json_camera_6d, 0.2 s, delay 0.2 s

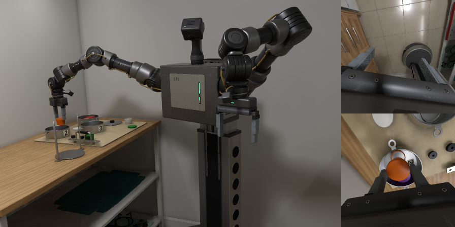R -660 23 1961, 4 98 21, 83 8 -55, 57. L 204 68 1011, 4 98 21, -72 -11 68, 110. Base. Camera 1368, -4 -98 -21
{"right": {"position": [-0.660, 0.023, 1.961], "rotation": [0.554, -0.198, 0.809, 0.832, 0.083, -0.549], "gripper": 0.057}, "left": {"position": [0.204, 0.068, 1.011], "rotation": [-0.688, 0.181, -0.703, -0.724, -0.112, 0.680], "gripper": 0.110}, "base": [0.000, 0.000, 0.000]}

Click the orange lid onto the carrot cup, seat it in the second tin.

{"right": {"position": [-0.658, 0.062, 1.970], "rotation": [0.554, -0.201, 0.808, 0.831, 0.075, -0.551], "gripper": 0.045}, "left": {"position": [0.204, 0.068, 1.011], "rotation": [-0.688, 0.181, -0.703, -0.724, -0.112, 0.680], "gripper": 0.110}, "base": [0.000, 0.000, 0.000]}
